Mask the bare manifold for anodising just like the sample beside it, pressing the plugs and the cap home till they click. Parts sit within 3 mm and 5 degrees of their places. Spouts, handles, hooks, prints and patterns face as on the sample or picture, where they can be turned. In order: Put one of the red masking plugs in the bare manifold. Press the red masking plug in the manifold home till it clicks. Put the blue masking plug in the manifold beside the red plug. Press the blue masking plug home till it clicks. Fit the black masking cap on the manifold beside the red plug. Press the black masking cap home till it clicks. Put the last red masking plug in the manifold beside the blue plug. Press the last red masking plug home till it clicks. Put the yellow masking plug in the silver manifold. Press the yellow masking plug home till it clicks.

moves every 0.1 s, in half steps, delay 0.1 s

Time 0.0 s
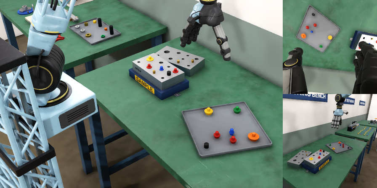C535 R549675573501600500435500576152t500408676i530590678m500590678r470590678e458546533

hold
Ri500503499r500503499
Ri500513494r500513494
Ri500521490r500521490
Ri500528482r500528482
Ri500521485r500521485
Ri500512490r500512490
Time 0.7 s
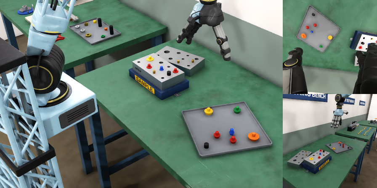C535 R549675573501600500435500576152t500407676i530614666m500590678r470614666e458546533

hold
Ri500508494r500508494
Ri500507494r500507494
R502504496t500504500m500497500
R504512491t500507500i500503497m500493500r500503497
